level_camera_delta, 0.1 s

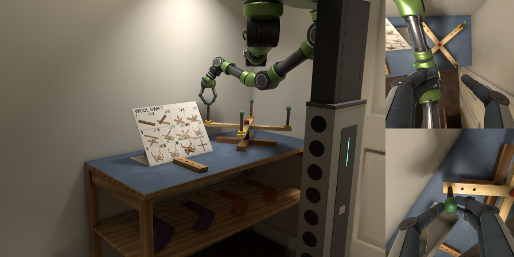R 94 307 2150, 0 100 0, 99 0 -11, 15, tips 0 -17 145, 12 17 146, -12 14 146. L 394 -53 2009, 5 98 21, 86 -15 49, 43, tips 0 31 145, 12 -30 147, -12 -30 147. Base. Camera 1351, 0 21 98, 100 0 0

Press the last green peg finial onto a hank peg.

R500506500500500500485t500509497i500493498m500493497 L500500500500500500499t500500500i500500500m500500500 B500500500
